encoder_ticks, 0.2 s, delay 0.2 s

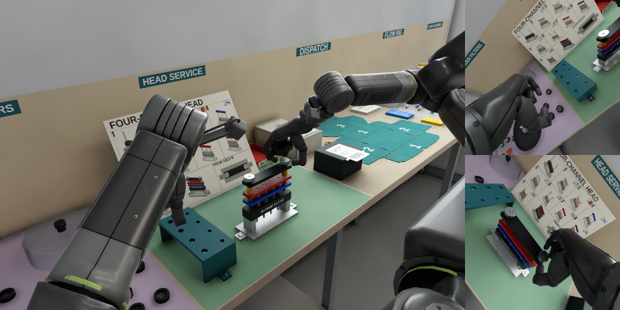R joints 121 42 -95 111 81 -69 51, 507 -102 995, -1 0 -100, 93 38 -1, 22, tips 16 21 106, 17 72 108, 6 43 74, -10 41 65, -22 40 58. L joints 121 69 -80 120 88 -85 43, 442 268 1054, 0 0 -100, -99 17 0, 16, tips 17 -25 106, 17 -69 107, 6 -43 74, -10 -41 66, -22 -39 60. Torso joints 198. Base. Camera 3 489 1390, 70 -58 -43, -65 -76 -4
3421,2530,964,3311,2974,1267,2625,22,16,21,106,17,72,108,6,43,74,-10,41,65,-22,40,58,3426,2835,1140,3418,3050,1076,2536,16,17,-25,106,17,-69,107,6,-43,74,-10,-41,66,-22,-39,60,198,0,0,2048

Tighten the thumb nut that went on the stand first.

3315,2551,1060,3178,3250,1322,1971,22,17,21,107,17,72,108,6,43,73,-10,41,66,-21,40,59,3423,2835,1138,3418,3048,1078,2536,16,17,-25,106,17,-69,107,6,-43,74,-10,-41,66,-22,-39,60,199,0,0,2048
